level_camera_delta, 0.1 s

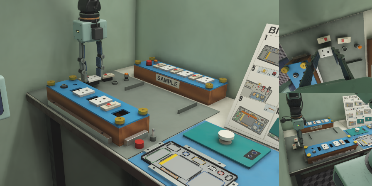R -157 345 996, 0 100 1, 73 0 68, 51. Base. Camera 1200, 1 38 92, 100 -2 0

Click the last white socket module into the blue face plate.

R508463479499500501493 B500500500
